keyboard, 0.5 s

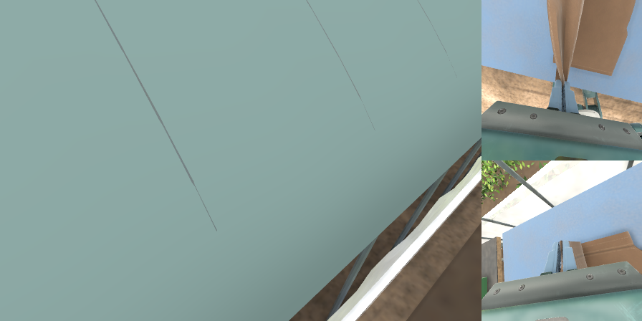R 432 915 1093, 59 76 -28, -73 34 -60, 6. L 126 814 1410, 7 100 4, -78 8 -63, 4. Base. Camera 1065, 1 66 75, 100 -2 0

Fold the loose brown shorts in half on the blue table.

L> d1 x4
